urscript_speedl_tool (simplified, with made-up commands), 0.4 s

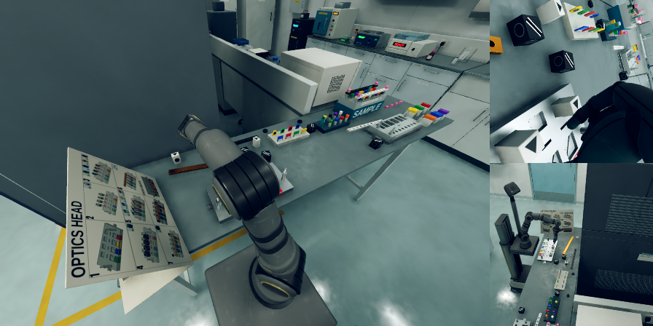R -45 461 442, 21 94 -28, 76 2 64, 27, tips 13 12 104, 12 67 105, 5 36 62. Base. Camera 583, 0 72 70, 100 0 0

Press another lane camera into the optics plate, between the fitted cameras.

speedl(in_tool([0.125, -0.066, -0.105, -0.22, 0.18, -0.67]), a=5)
rq_move(177)
set_thumb([0.000, 0.001, 0.000])
set_index([0.002, -0.004, 0.000])
set_middle([0.000, 0.002, 0.000])
set_base([0.000, 0.000, 0.000])
